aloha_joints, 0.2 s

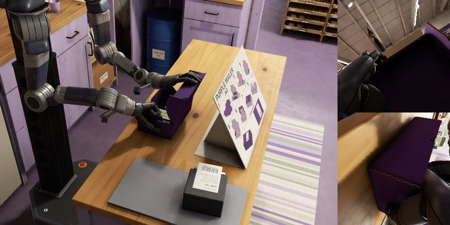R joints 40 -1 -40 101 37 -54 -119, 514 -124 936, 82 -13 -56, 7 99 -13, 4, tips 15 37 123, 23 57 125, 6 55 123, -10 43 56, -22 42 51. L joints 6 8 -36 81 -128 -20 132, 590 -2 1024, 87 -24 -44, -42 11 -90, 96, tips 16 37 106, 21 -130 107, 4 -131 108, -12 -130 104, -31 -126 82. Torso joints 686. Base. Camera 897 -1153 1810, -26 77 -59, 94 35 4
[0.104, 0.144, -0.634, 1.409, -2.240, -0.348, 2.307, 1.00, 0.016, 0.037, 0.106, 0.021, -0.130, 0.107, 0.004, -0.131, 0.108, -0.012, -0.130, 0.104, -0.031, -0.126, 0.082, 0.701, -0.024, -0.697, 1.769, 0.640, -0.948, -2.075, 0.04, 0.015, 0.037, 0.123, 0.023, 0.057, 0.125, 0.006, 0.055, 0.123, -0.010, 0.043, 0.056, -0.022, 0.042, 0.051, 0.686, 0.000, 0.000, 0.000]

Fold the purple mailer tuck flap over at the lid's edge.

[0.103, 0.149, -0.630, 1.395, -2.230, -0.346, 2.306, 1.00, 0.016, 0.036, 0.106, 0.021, -0.128, 0.108, 0.004, -0.123, 0.111, -0.012, -0.129, 0.106, -0.032, -0.128, 0.077, 0.701, -0.020, -0.697, 1.765, 0.644, -0.946, -2.079, 0.00, 0.018, 0.063, 0.112, 0.021, 0.045, 0.120, 0.005, 0.046, 0.118, -0.010, 0.043, 0.056, -0.022, 0.041, 0.052, 0.686, 0.000, 0.000, 0.000]
